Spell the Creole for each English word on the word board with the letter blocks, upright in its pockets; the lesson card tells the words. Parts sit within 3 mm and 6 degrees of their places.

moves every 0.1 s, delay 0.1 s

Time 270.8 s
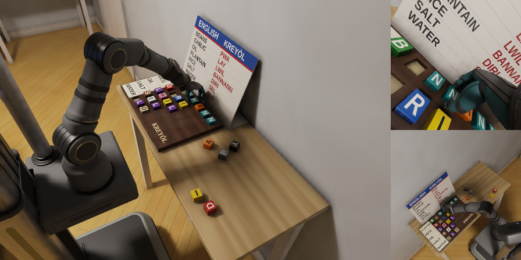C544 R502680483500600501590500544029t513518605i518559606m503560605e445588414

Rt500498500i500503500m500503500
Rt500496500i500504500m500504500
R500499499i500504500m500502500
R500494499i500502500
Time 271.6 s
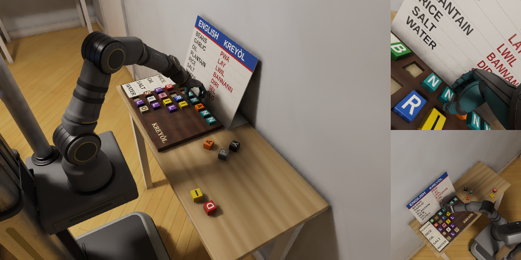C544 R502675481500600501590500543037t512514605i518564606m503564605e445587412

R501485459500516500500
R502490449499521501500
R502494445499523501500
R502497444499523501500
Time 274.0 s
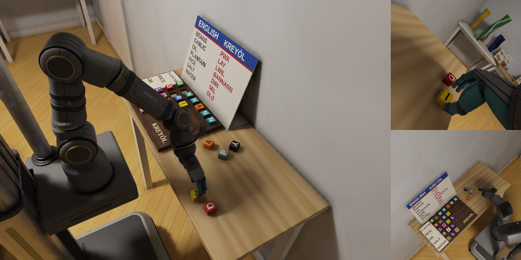C544 R503677370500600500537500407037t512514605i518564606m503564605e433577389

R500507498500503500500
hold
hold
hold
hold
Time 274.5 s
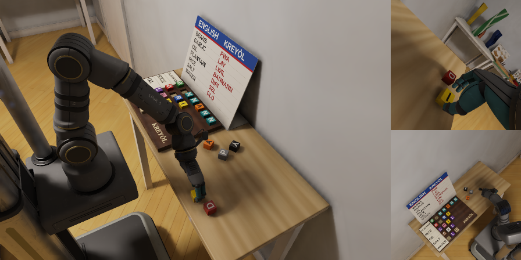C544 R503679370500600500535500406037t512514605i518564606m503564605e435578389

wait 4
R501508501t500506500i500494500m500495500
R501515501
R501514501t500506500i500494500m500495500
Rt500502500i500494500m500495500
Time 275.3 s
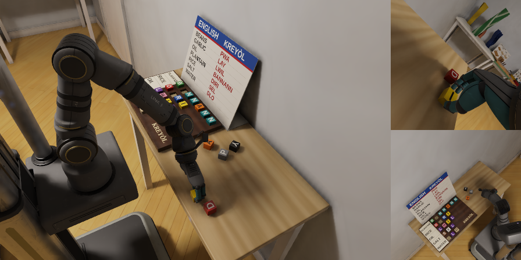C544 R503682370500600500535500406028t512519605i518559606m503559605e438579391

Rt500503499i500497499m501500500
Rt501508498i500496498m500499499
R501498500t501513497i500494498m500499499
R501495500m500497499
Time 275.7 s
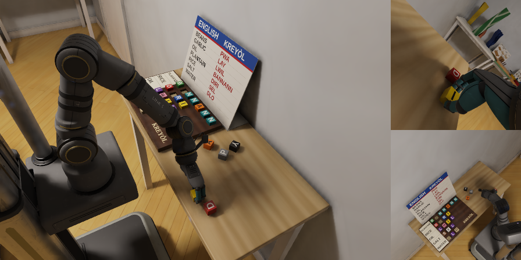C544 R503683370500600500535500406026t513520604i518558605m503559605e438579391

R501487500i500493498
R500480500t501510498i499492498
R500476500
R500477500
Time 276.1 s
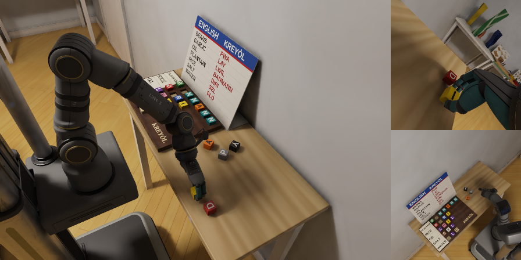C544 R503676370500600500535500406026t512520604i517558605m503559605e433577389

R501485500
R501493500
hold
hold
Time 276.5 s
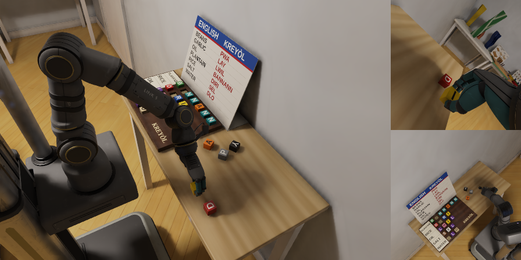C544 R503673370500600500535500406026t512520604i517558605m503559605e431577388

R500494505500496501500
R498489512500491502500
R495486527501485503500
R493488541501481503500
R492491552502479503500
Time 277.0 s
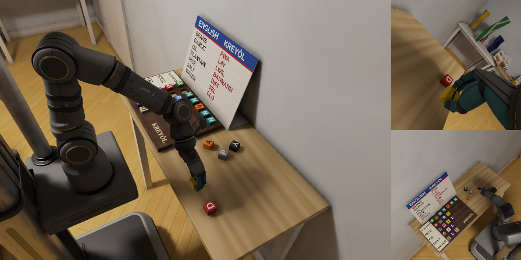C544 R502669376498600501546502411026t512520604i517558605m503559605e425576387

R490494557502479503500
R490497558503479504500
R490499558503478504500
R490500558503478504500
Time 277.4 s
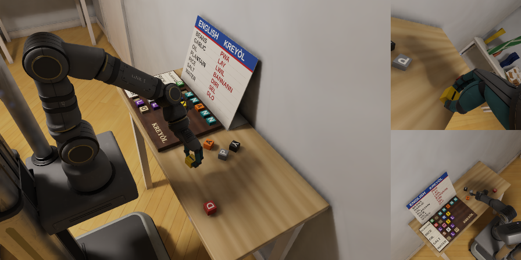C544 R499667397494600502568506427026t512520604i517558605m503559605e422576387

R490500559503478503500
R490500559504478503500
R490500558504478503500
R490500558504479503500
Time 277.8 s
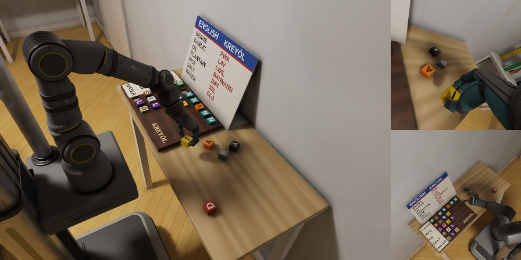C544 R495667419489599503586511449026t512520604i517558605m503559605e423576389

R490500559504479503500
R490500559505479503500
R490500558505479503500
R490500558506478503500
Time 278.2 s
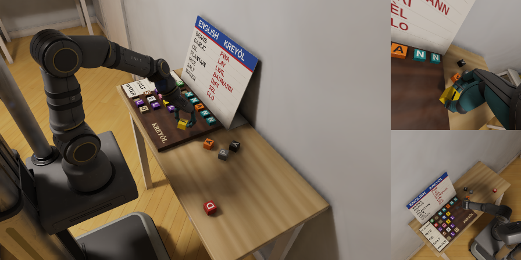C544 R491667440485599504595516474026t512520604i517558605m503559605e427577394

R490500558506478503500
R490499558506479503500
R490499558506479503500
R490499558506479503500
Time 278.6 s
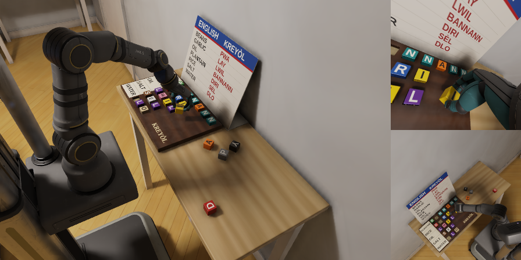C544 R487667459480598505598520499026t512520604i517558605m503559605e430578399

R491500558507479502500
R491502558507479502500
R491504556507479502500
R491508551506482502500
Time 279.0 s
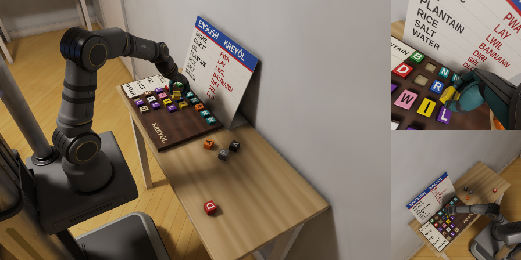C544 R483667484475597506593522530026t512520604i517558605m503559605e439583409

R493511542506485502500
R496515527504491501500
R499516512
R501512502501499500500
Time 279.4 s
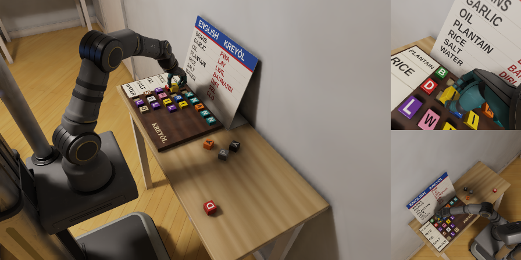C544 R481672498472596507586522546026t512520604i517558605m503559605e444588415

R501506499
hold
R501500499
hold
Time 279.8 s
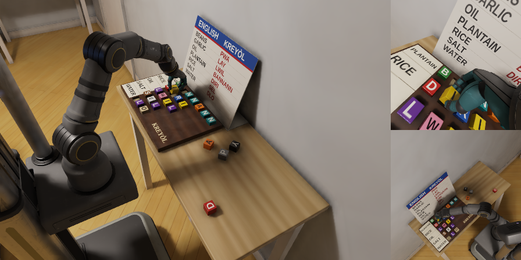C544 R481674498472596507586521547026t512520604i517558605m503559605e444589416

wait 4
R501499498
hold
hold
hold
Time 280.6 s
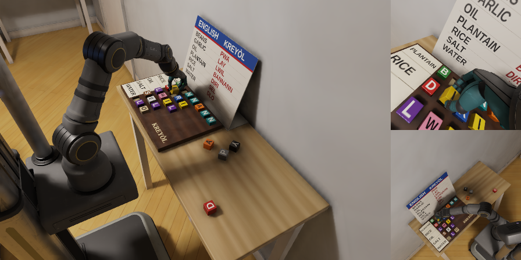C544 R481674498472596508586521547026t512520604i517558605m503559605e444588416

R500500500
R499501499500500501500i500493499m500496499
R499504499
R500507499
R502507499
R503505499e505502500
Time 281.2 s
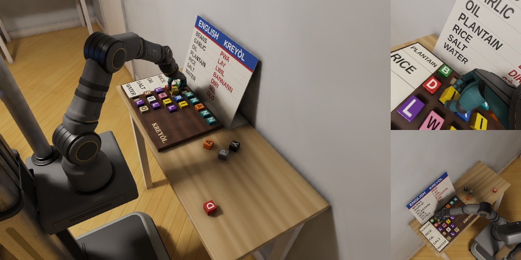C544 R481676498471596507586522547026t512520604i518558605m503559605e444589416

R503502498
R503501498
R501502499499500497500
R499503500498500493500
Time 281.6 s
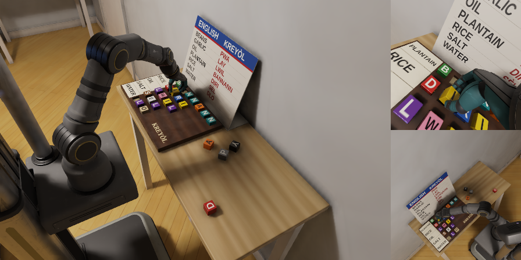C544 R481677497472596507586521547026t513520604i518558605m503558605e445589416

R496504501496500486500
R494505501495500483500
R495504501496500486500
hold
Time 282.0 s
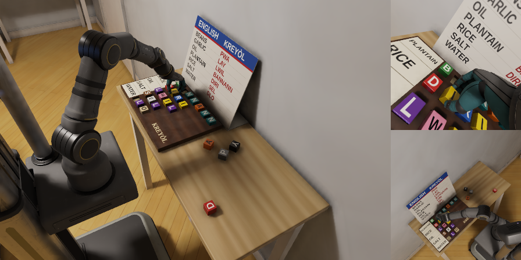C544 R480679498489599502588509546026t513520604i518558605m503558605e438589420

hold
hold
R499501499498500496500t501508498i500495499m500498499
R498503500497500492500t500503500i500498500m500499500
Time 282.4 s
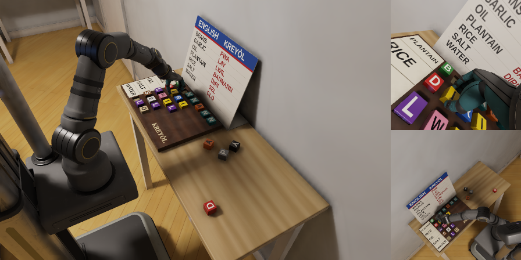C544 R480679498491600502589507546026t513520604i518558606m503558605e437589421

R498503500498500492500t500499500i500501500m500501500
R499501500t500499500i500501500m500501500
Rt500498500i500502500m500502500
Rt500498500i500503500m500503500
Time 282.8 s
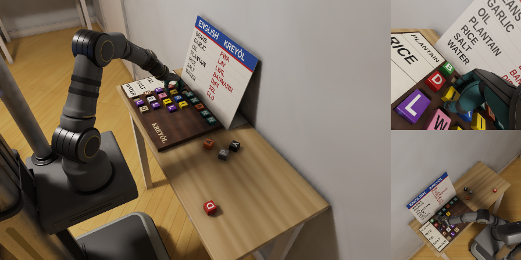C544 R479680498499600499589501546030t513517605i518559606m503560605e434589423

Rt500496500i500504500m500504500
Rt500497500i500504500
R500494499t500499500
R501488498
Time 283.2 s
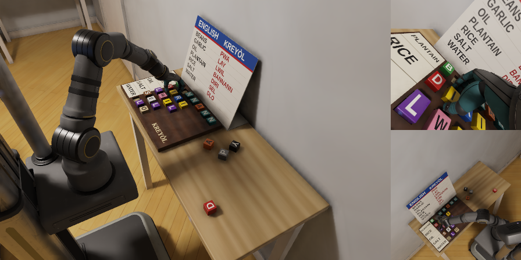C544 R479680498499600499589501546037t513514605i518564606m503563605e434589423

R502480493
R504477485499500501500
R508479470498500503500
R512485456498500504500
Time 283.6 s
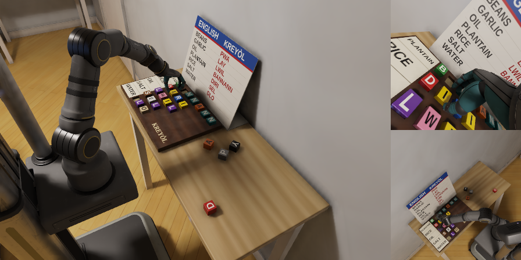C544 R480672493498600498589502546037t513515605i518564606m503564605e434585416

R516491444498501505500
R517495439498500505500
R517498437497500505500
R517499437497500505500
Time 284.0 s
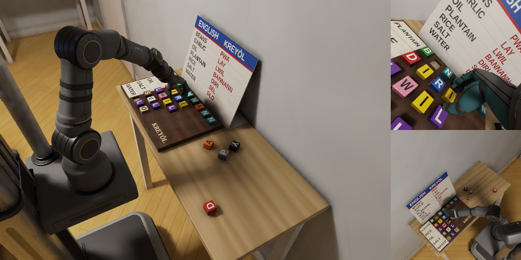C544 R486670472493600496589508546037t513515605i518564606m503564605e431579403

R517500437497500505500
R517500436497500505500
R517500436497500505500
R517500437497500505500
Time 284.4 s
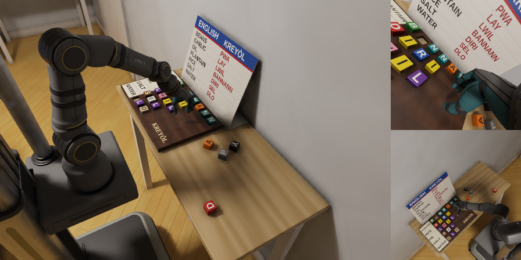C544 R490670451487599493588514545037t513515605i518564606m503564605e428577395

R518500437497500505500
R517500437498500504500
R517500437499500501500
R516500436500500498500
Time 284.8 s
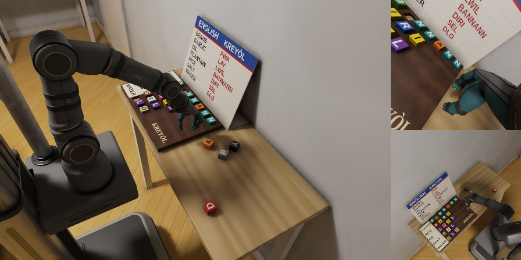C544 R497670425482598492587520544037t513515605i518564606m503564605e424576388

R516500436501500496500
R516500436502500496500
R516500436502500495500
R516500436502499495500
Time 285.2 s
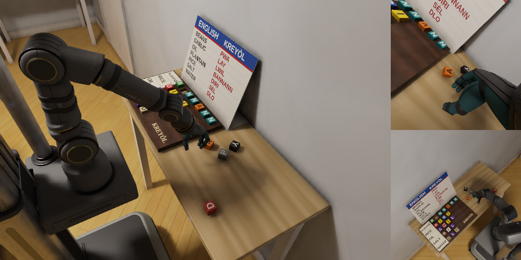C544 R502670402487599494588514544037t513515605i518564606m503564605e422576384

R516500436501499495500
R516500436501499495500
R516502437501500495500
R516505438502500495500
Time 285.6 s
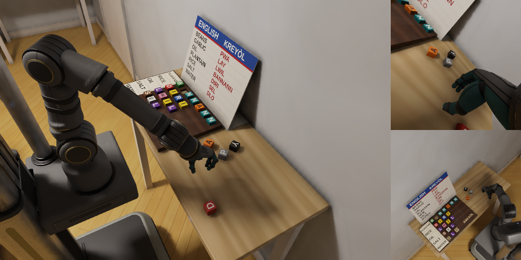C544 R508670379493600497589508545037t513515605i518564606m503564605e428576384

R515511444502500496500
R512516453502500496500
R508519469501500496500
R504518483
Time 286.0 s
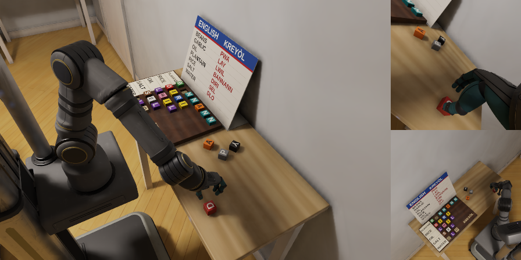C544 R512675361498600500589502545037t513515605i518564606m503564605e442580384

R502512493500500498500
R501506498
R500502500
R500501501
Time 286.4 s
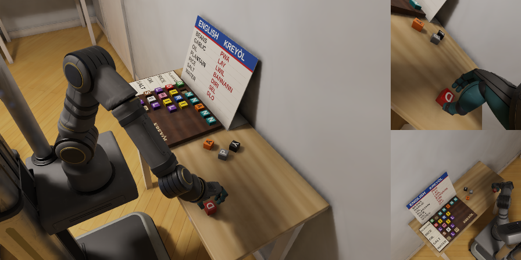C544 R513678359500600500589500545037t513515605i518564606m503564605e445581383

hold
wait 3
R500500501
hold
hold
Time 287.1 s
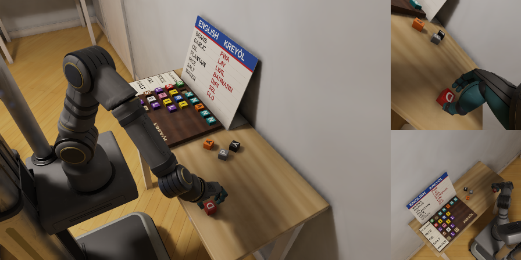C544 R513679360500600500589500545037t513515605i518564606m503564605e445581383

hold
R501508500t500504500i500496500m500497500
R501515501t500506500i500493500m500495500
R501514501t500506500
Rt500505500i500493500m500495500
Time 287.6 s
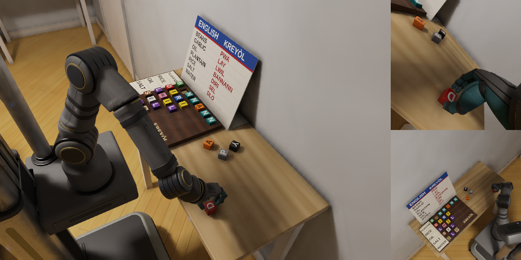C544 R513682360500600500589500545029t513519605i518560606m503560605e448582383

Rt500500499i500498499m500498500
R500500500t500505499i500495499m500499500
R500499500t501510498i500494498m500499499
R500495500t501513497i499492498m500498499
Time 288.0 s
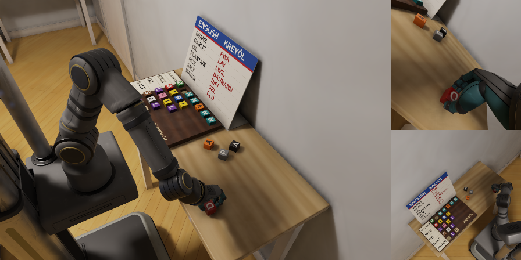C544 R513683360500600500589500545027t513519605i518558606m503559605e448582383

R500487500
R500480500m500497499
R501476500
R501477500i500491498
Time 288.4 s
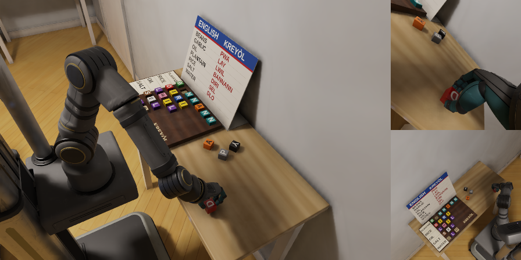C544 R513678360500600500589500545026t513520604i517558606m503559605e443580383

R501485500
R500493500
hold
hold
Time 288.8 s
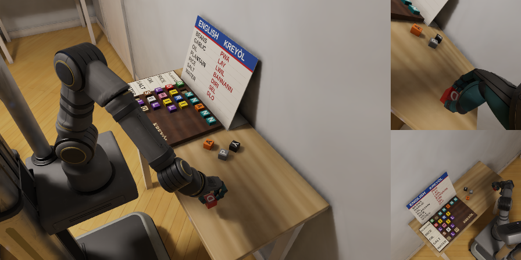C544 R513673360500600500589500545026t513520604i518558606m503559605e440579383

hold
R498494505500495500500
R495488511500490499500
R490486519500485498500
R485489525499481498500
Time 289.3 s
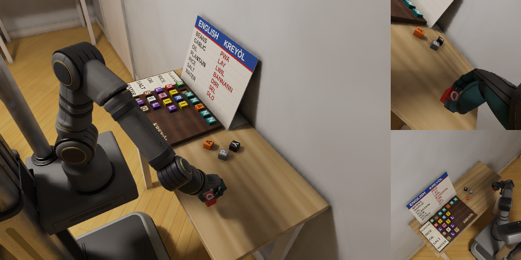C544 R511670362501600500586499552026t513520604i518558606m503559605e437578383

R483492530499479499500
R482495532499478499500
R482497532499478499500
R482498531499477499500
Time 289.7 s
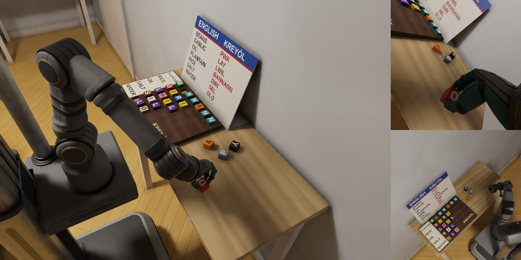C544 R505667373503600499569499572026t513520604i518558606m503559605e430577383

R482498531499477499500
R482499532499478499500
R482500532498478498500
R482500532498478498500
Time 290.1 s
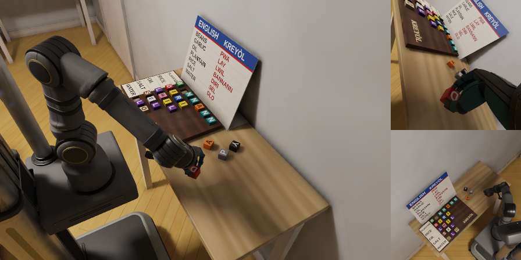C544 R499667384505600498546499589026t513520604i518558606m503559605e426576383

R482500531498478499500
R482499532498478499500
R482500532498478499500
R482500531498478499500
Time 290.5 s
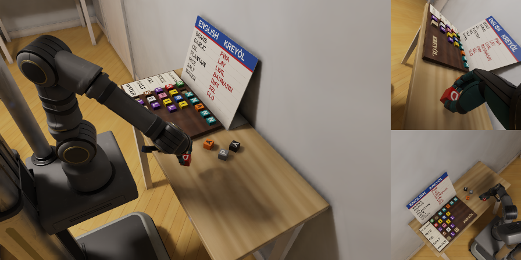C544 R492667396509600497519501598026t513520604i518558606m503559605e422576383

R482500531498478499500
R482500531497478499500
R482500532497478499500
R482500532497478500500
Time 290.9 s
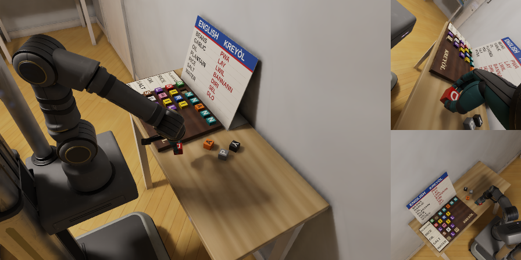C544 R485667408511599496492505600026t513520604i518558606m503559605e420576383

R482499532497478500500
R482499531497478499500
R482500531497478499500
R482500531497478499500
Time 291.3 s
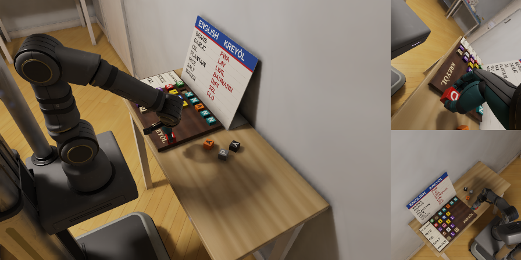C544 R479667419513599495464510593026t513520604i518558606m503559605e421576384

R482500532497478500500
R482500532496478500500
R482500531496478499500
R482500531496478499500
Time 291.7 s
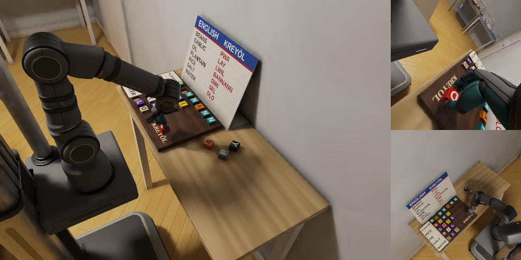C544 R472667431516599494440514579026t513520604i518558606m503559605e423576387

R482500531496478499500
R482500532496479500500
R482499532496479500500
R482499531496479500500
